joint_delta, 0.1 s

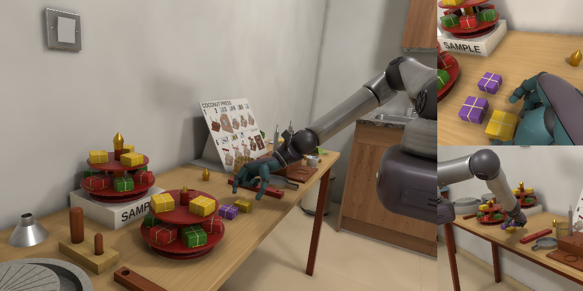R joints 73 80 51 111 11 6 -55, 486 -26 49, -3 65 -76, 100 4 -1, 40, tips 15 9 124, 15 84 126, 6 44 74, -10 40 66, -21 39 60. Torso joints 728. Base. Camera 136 725 395, 50 -83 -25, -84 -53 7

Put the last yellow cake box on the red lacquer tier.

R497522497496491485490499t500499500i501501500m500500499r500500499l500500500 B500500500
